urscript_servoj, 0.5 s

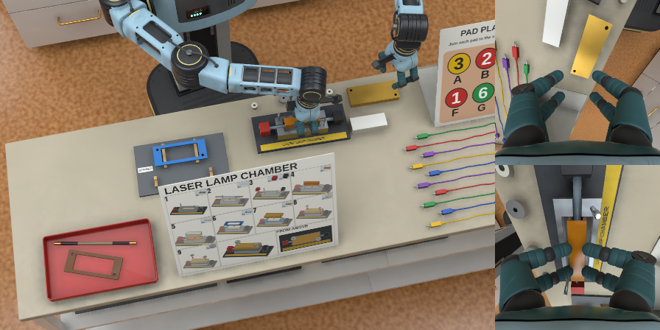R joints 94 -18 -91 45 -84 95 -105, 475 124 854, -5 -5 -100, 98 -20 -4, 11, tips 19 -14 109, 19 13 108, -19 13 108, -19 -14 109. L joints 100 69 -84 92 -86 105 -149, 475 389 937, 0 0 -100, -99 -12 0, 39, tips 19 28 131, 19 -28 131, -19 -28 131, -19 28 131. Torso joints 562. Base. Camera 1239 -310 2625, -36 13 -92, 36 93 -1
servoj([1.6471, -0.3093, -1.5961, 0.7932, -1.4602, 1.6514, -1.8368]) # right
rq_move(231) # right
set_thumb([0.019, -0.014, 0.109]) # right
set_index([0.019, 0.013, 0.108]) # right
set_middle([-0.019, 0.013, 0.108]) # right
set_ring([-0.019, -0.014, 0.109]) # right
servoj([1.7482, 1.2000, -1.4596, 1.6089, -1.4963, 1.8398, -2.5960]) # left
rq_move(165) # left
set_thumb([0.019, 0.028, 0.131]) # left
set_index([0.019, -0.028, 0.131]) # left
set_middle([-0.019, -0.028, 0.131]) # left
set_ring([-0.019, 0.028, 0.131]) # left
set_torso([0.562])
set_base([0.000, 0.000, 0.0000])

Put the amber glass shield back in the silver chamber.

servoj([1.6018, -0.2591, -1.5759, 0.8205, -1.4406, 1.6096, -1.8614]) # right
rq_move(255) # right
set_thumb([0.019, -0.010, 0.107]) # right
set_index([0.019, 0.007, 0.104]) # right
set_middle([-0.019, 0.006, 0.103]) # right
set_ring([-0.019, -0.007, 0.104]) # right
servoj([1.7480, 1.2014, -1.4595, 1.6092, -1.4960, 1.8393, -2.5968]) # left
rq_move(164) # left
set_index([0.019, -0.027, 0.131]) # left
set_ring([-0.019, 0.028, 0.132]) # left
set_base([0.000, 0.000, 0.0003])
